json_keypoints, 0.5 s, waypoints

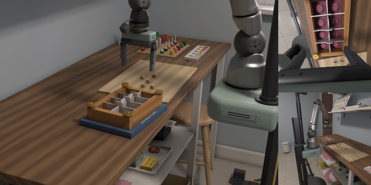R 372 278 191, 0 0 -100, 100 -8 0, 100. Base. Camera -174 1616 639, 35 -87 -36, -92 -39 4
{"arm": {"points": [372.9, 278.6, 311.2, 312.7, 283.5, 191.4, 432.2, 273.4, 190.9]}, "base": [0.0, 0.0, 0.000]}

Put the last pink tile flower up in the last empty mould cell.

{"done": true}
